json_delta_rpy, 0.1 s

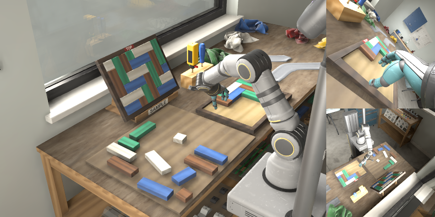R 472 -240 82, -2 -19 -98, 1 -98 19, 52, tips 13 7 104, 17 72 106, 3 72 105. Base. Camera -294 1040 959, 55 -65 -52, -78 -63 -3

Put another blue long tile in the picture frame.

{"arm": {"position": {"x": -10.0, "y": 20.8, "z": 0.5}, "rotation": {"roll": 0.8, "pitch": 0.4, "yaw": 0.0}}}
